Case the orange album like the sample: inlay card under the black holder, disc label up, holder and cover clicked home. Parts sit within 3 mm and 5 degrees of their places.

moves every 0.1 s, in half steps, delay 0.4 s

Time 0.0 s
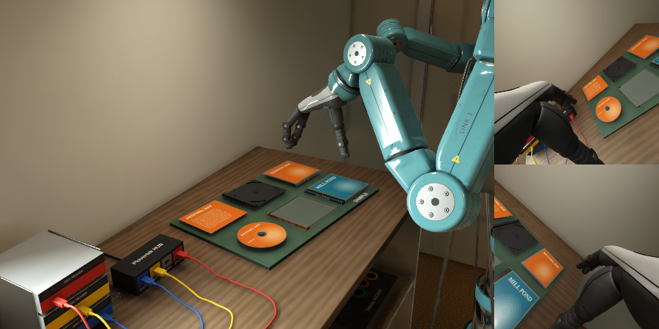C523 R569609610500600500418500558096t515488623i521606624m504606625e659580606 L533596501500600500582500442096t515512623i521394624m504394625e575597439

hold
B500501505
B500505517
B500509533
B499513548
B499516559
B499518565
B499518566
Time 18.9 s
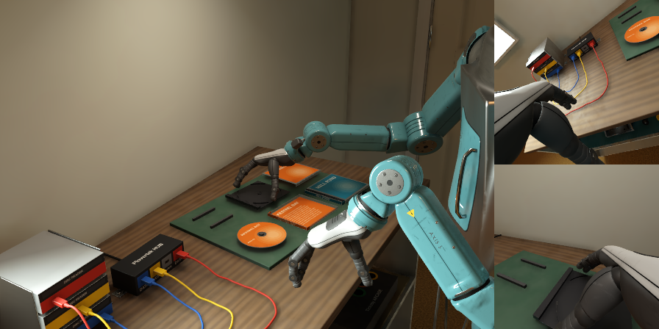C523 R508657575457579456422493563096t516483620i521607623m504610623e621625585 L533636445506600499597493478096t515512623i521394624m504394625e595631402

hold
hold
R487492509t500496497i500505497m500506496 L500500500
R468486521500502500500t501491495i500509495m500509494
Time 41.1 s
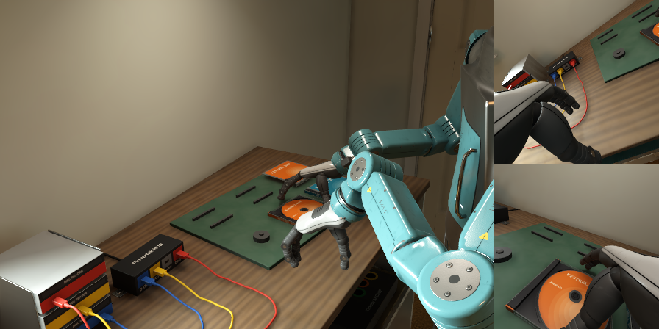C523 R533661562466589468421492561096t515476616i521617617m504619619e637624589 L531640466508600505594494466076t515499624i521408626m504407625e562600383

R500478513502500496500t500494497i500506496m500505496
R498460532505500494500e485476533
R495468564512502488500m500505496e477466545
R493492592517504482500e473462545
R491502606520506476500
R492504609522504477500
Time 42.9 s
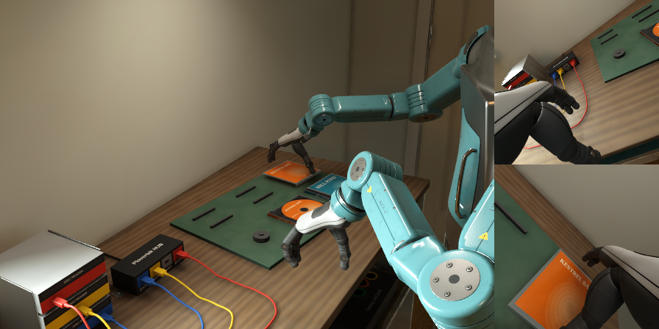C523 R530658620506600507425500566096t515470613i521623613m504624614e619607605 L531640466508600505594494466076t515499624i521408626m504407625e562600383

R502526501
R502522501
R500514500
hold
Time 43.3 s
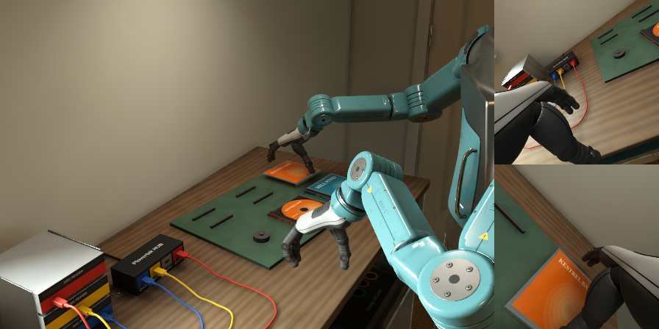C523 R530660621506600507425500566096t515470613i521623613m504624614e619608604 L531640466508600505594494466076t515499624i521408626m504407625e562600383

hold
hold
Rt500505503i500494505m500495504
hold
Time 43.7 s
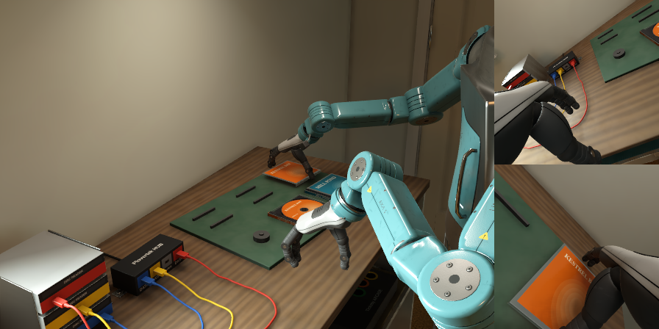C523 R530664621506600507425500566096t515470613i521623613m504624614e619609603 L531640466508600505594494466076t515499624i521408626m504407625e562600383

Ri500492505m500495504
Rt500502501i500494503m500495504
Rt500498499m500499500
Rt500501500i500495502m500499499
Rt500503501i500495502
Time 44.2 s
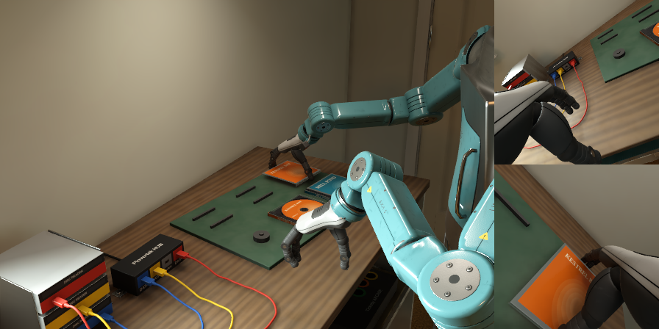C523 R530664621506600507425500566096t515474615i521617618m504618618e619609603 L531640466508600505594494466076t515499624i521408626m504407625e562600383

Rt500507503i500495503m500498501
Rt500505502
Ri500493503
Rt500502501
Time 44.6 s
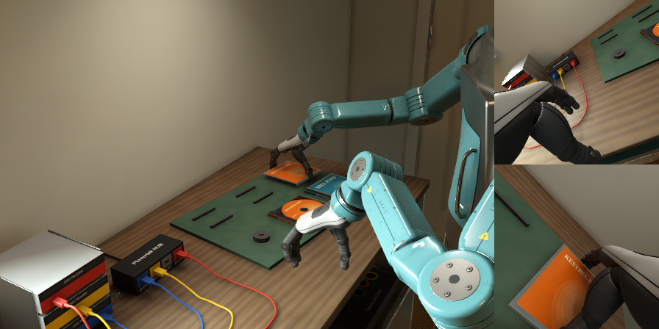C523 R530663621506600507425500566096t515475615i521615619m504617618e619609603 L531640466508600505594494466076t515499624i521408626m504407625e562600383

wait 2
R500488500
R500476496e501486512
R499472478
R501476454498498499500
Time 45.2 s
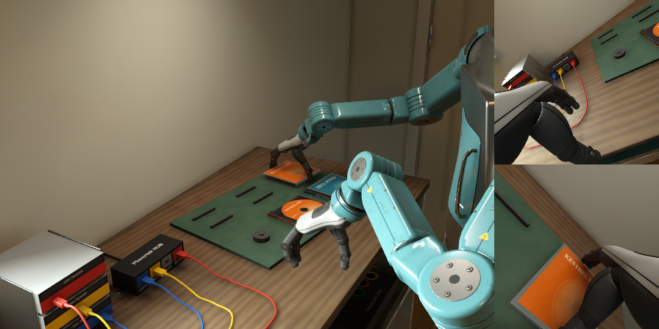C523 R530663621506600507425500566096t516477617i521616619m504616619e619609603 L531640466508600505594494466076t515499624i521408626m504407625e562600383

R501486426
R502498409498500499500
R503504402499500497500
R502504400499500497500
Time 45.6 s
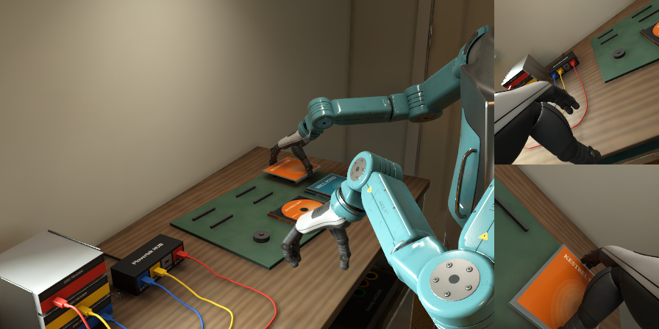C523 R530659617506600507425500566096t516477617i522616619m504616619e619608605 L531640466508600505594494466076t515499624i521408626m504407625e562600383

R502504400
R503504402499500497500t498501500m501498501
R503504402497500497500e474524462
R502502404e473522459
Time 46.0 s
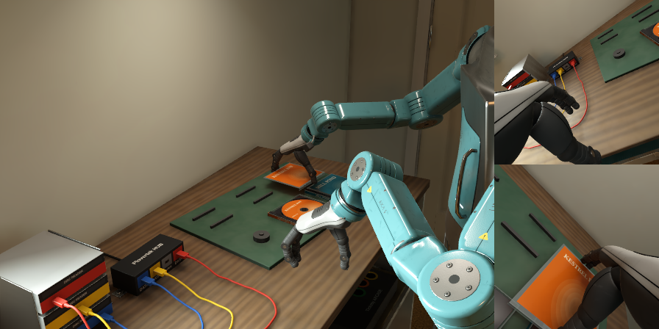C523 R531658599507600506425501566096t516477617i522616619m504616619e616613599 L531640466508600505594494466076t515499624i521408626m504407625e562600383

R503502418e476520461
R501504435
R500502462498500499500t500501500i499493503
hold
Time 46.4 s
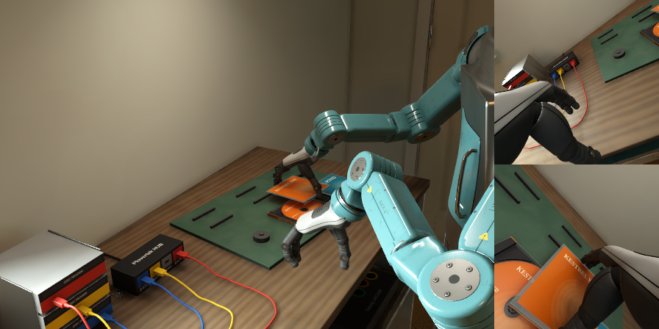C523 R531659577508600505425503566096t515477617i522616619m505616619e611619590 L531640466508600505594494466076t515499624i521408626m504407625e562600383

hold
hold
hold
R508510493
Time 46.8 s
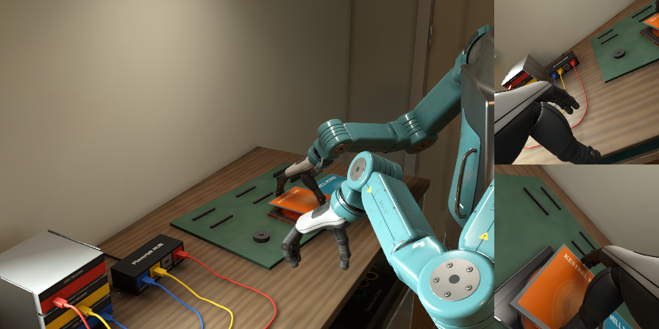C523 R532660566509600504425504566096t515477617i522616619m505616620e609621585 L531640466508600505594494466076t515499624i521408626m504407625e562600383

R513518486501502503500
R510518487
R506514492
R504508495502500501500
R503504497
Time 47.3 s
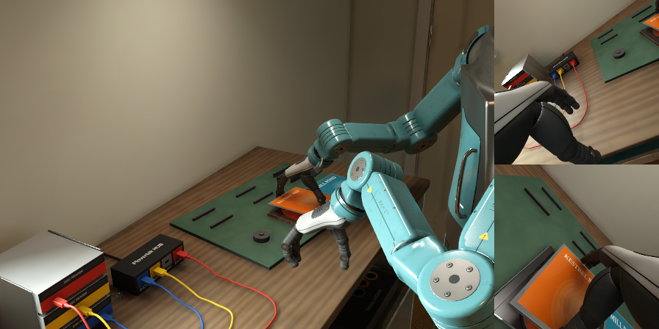C523 R533661565508600504425504566096t515477617i521616619m505616620e610622585 L531640466508600505594494466076t515499624i521408626m504407625e562600383

R503502499503500503500
R503504499505500504500
Rt500501500m499498501
hold
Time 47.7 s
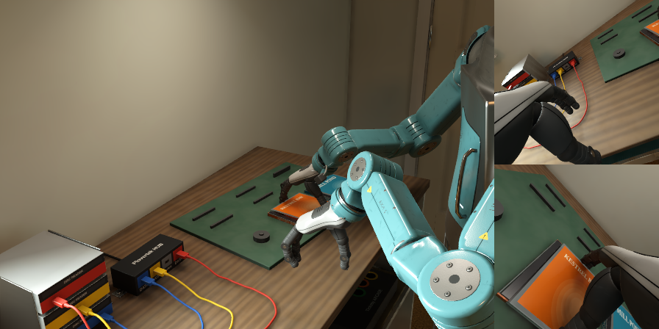C523 R534663564507600505425502566096t515477617i521616619m505616620e611623584 L531640466508600505594494466076t515499624i521408626m504407625e562600383

hold
Ri500497501m500499500
Rt499500500i501500500m501500500
Rt500499499i500501499m501501499
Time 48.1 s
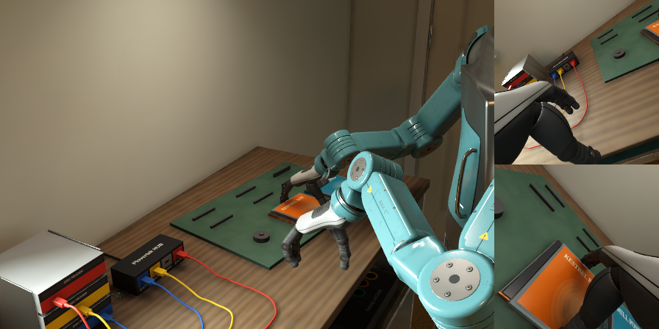C523 R534664564505600507425499567096t516477616i521616619m504616620e612624584 L531640466508600505594494466076t515499624i521408626m504407625e562600383

Rt499498499i500501499m500502498
Rt498497499i500502499m500502498
Rt500496498i500502498m500503498
Ri500504497m500503498
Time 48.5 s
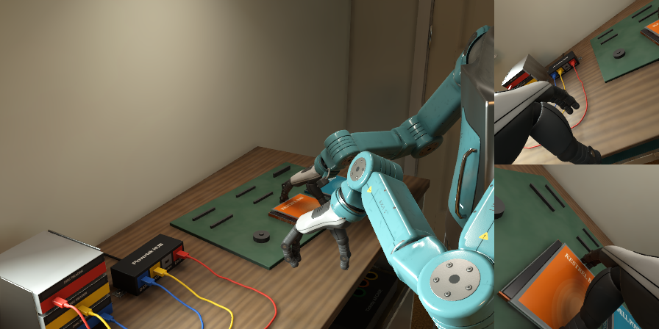C523 R534664563505600507425499567096t516477616i522618618m505617619e612624584 L531640466508600505594494466076t515499624i521408626m504407625e562600383

Rt501499499
Ri499502499
Ri499500500
hold
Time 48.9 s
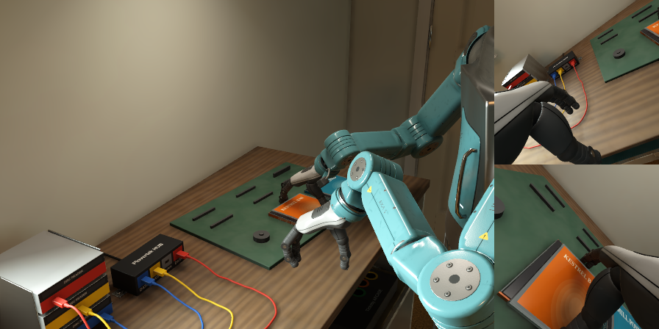C523 R534664564505600507425499567096t515473614i522620616m505620617e612624584 L531640466508600505594494466076t515499624i521408626m504407625e562600383

Ri500499500
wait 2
R500492500t500504503i500493505m500494504
R500484500t500511507i500487508m500489507
R500482500t500511507i500487508m500488508
R500488500497500501500t500509505i500487507m500488506
R500490500t500498499i500501499m500487503
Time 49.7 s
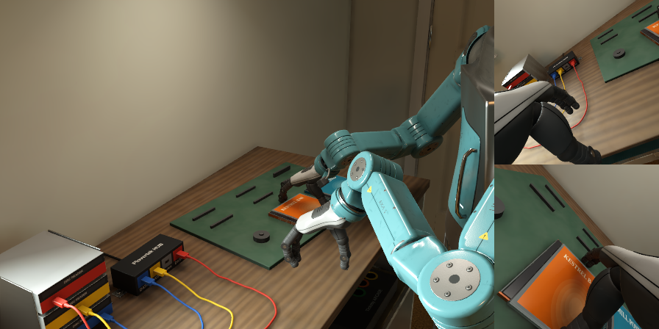C523 R534663563505600507425499567096t515475616i521618617m505618618e612624584 L531640466508600505594494466076t515499624i521408626m504407625e562600383

R500492500t500510503i500493502m500497500
R500492500t501535506i500481504m500492500
R502492501497498501500t502557503i499467504m500487500
R502492501t503556497i499468501m500483501
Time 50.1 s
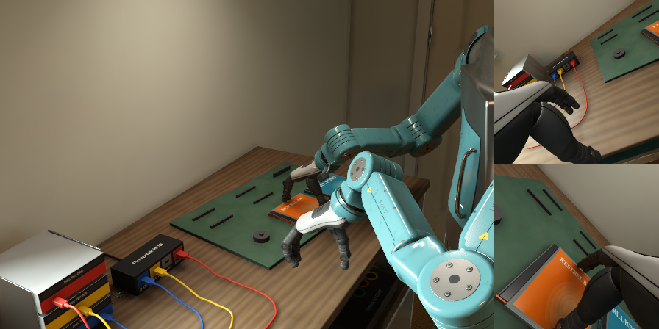C523 R534660563505600506425499567096t515484621i521606624m505605625e611623584 L531640466508600505594494466076t515499624i521408626m504407625e562600383

R502494501t500476496i501515496m500501500
R500494500t499462499i501528496
R500494500499500502500t499491499i501501498m499479500
R500494500t499511498i501488497m500479500
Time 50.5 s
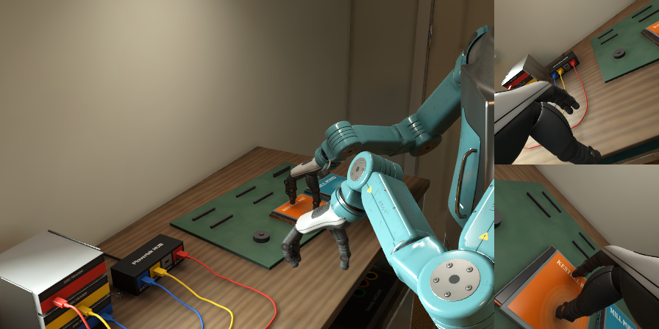C523 R534658563504600505425500566025t517538625i520568629m505589625e612623585 L531640466508600505594494466076t515499624i521408626m504407625e562600383

R500496500t500509498i500492497m500489499
R500504500498500499500t500492499i500510498m500508499
R500514500t500485499i500516499m500515499
R500520500t500482500i500517500m500517500
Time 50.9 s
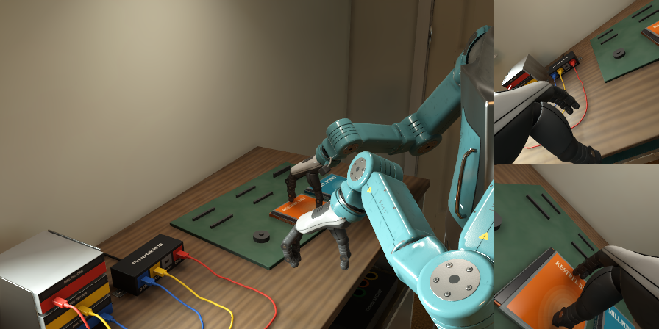C523 R534657563503600504425500566047t515516626i521576628m504578626e612623585 L531640466508600505594494466076t515499624i521408626m504407625e562600383

R500520500t500486500i500513500m500514500
R500516500t500491500
R502518501i501507499
R501518503
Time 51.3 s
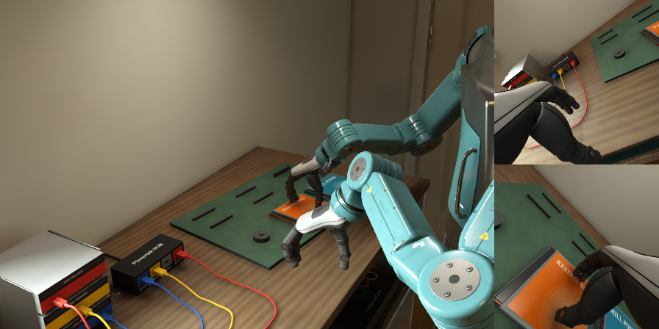C523 R534660563503600504425500566077t515500625i521592626m504593625e612623585 L531640466508600505594494466076t515499624i521408626m504407625e562600383

R502520501i501505498m500503500
Rt501499500i500503499m500504501
Ri500501500m500505501
Ri500499500m500506501
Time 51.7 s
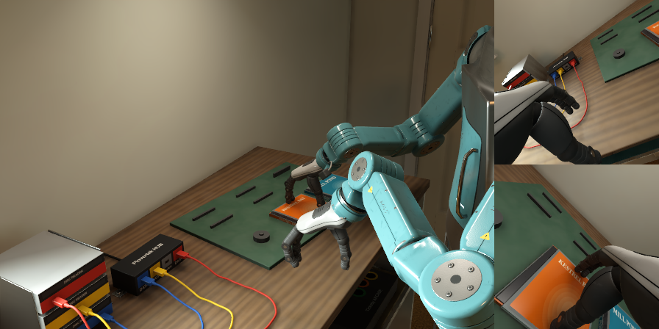C523 R534660563502600504425499566087t515495625i521599626m504596625e613623585 L531640466508600506594494466076t515499624i521408626m504407625e562600383

Ri500497500
Rt501499499i500498500m500507501
Rm501508501
R504522500t502499499
Rm501509501
Rt502499500
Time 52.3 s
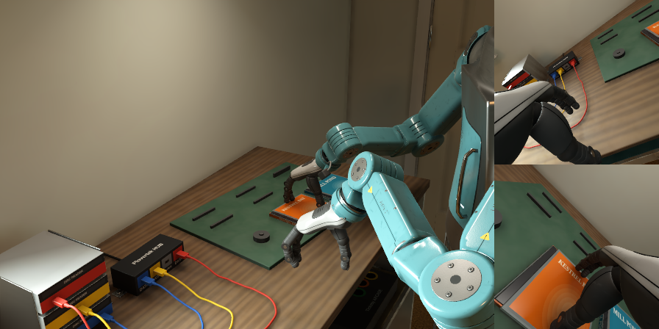C523 R534660563502600504425499566087t514495625i521599625m504596625e613623585 L531640466508600506594494466076t515499624i521408626m504407625e562600383

R502522501m500509501
Rm500510501
hold
Rm500511500
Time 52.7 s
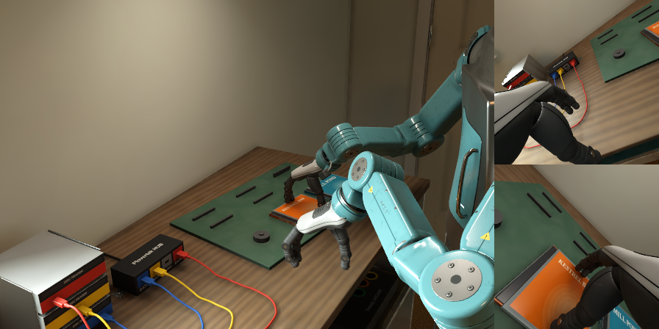C523 R534660563502600504425499566088t515495624i521599625m504596625e613623585 L531640466508600506594495466076t515499624i521408626m504407625e562600383

R504524502m500512500
R504526502t503498501
Rm501513500
hold
R502526501
hold
Rt502499499m500512499
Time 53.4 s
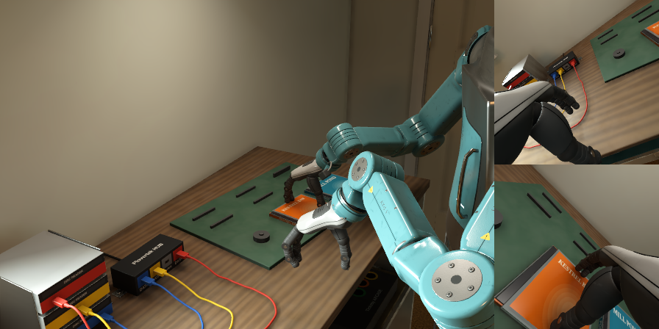C523 R534660563502600504425499566089t515494625i521599625m504598625e613623585 L531640466508600506594495466076t515499624i521408626m504407625e562600383

R502518501m500513499e501496507
R502504501
R502488501
R502474501m500501500
R500474500t499500500m500492500
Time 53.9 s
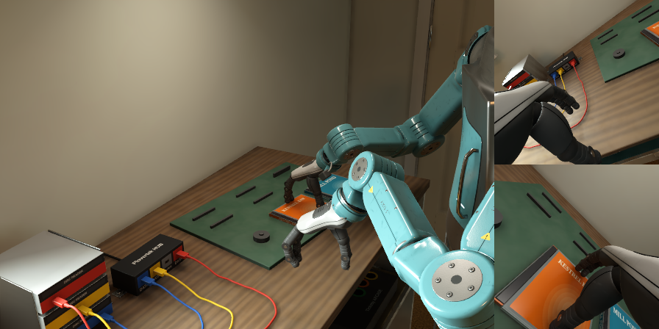C523 R534660563502600504425499566092t515494624i521599625m504603625e612623585 L531640466508600506594494466076t515499624i521408626m504407625e562600383

R500488500t498501500m500490500
Rm500492500
hold
hold
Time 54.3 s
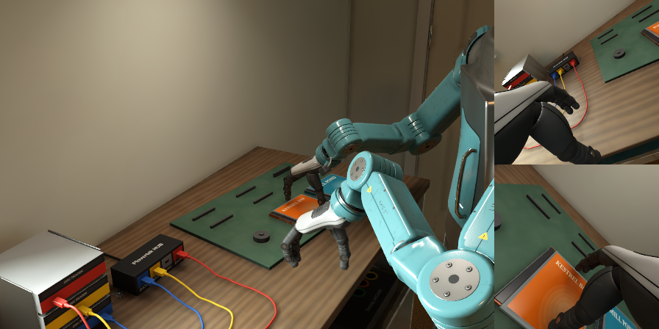C523 R535656563504600504425500566093t517494624i521599625m504605625e611622586 L531640466508600505594494466076t515499624i521408626m504407625e562600383

R500472500t500498500i500502500m500501500
R503444499t500493499i500507499m500507500
R514428498t500490497i500509497m500510499
R528426495i500507498
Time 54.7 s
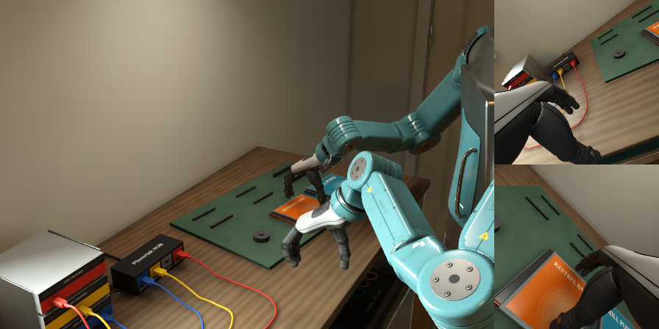C523 R535656563504600504425500566089t515495624i521599625m504599625e611622586 L531640466508600505594494466076t515499624i521408626m504407625e562600383

R534434493t500496498e487480518
R529444489500498500500e473444554
R530452492e458396586
R534452498e456370587
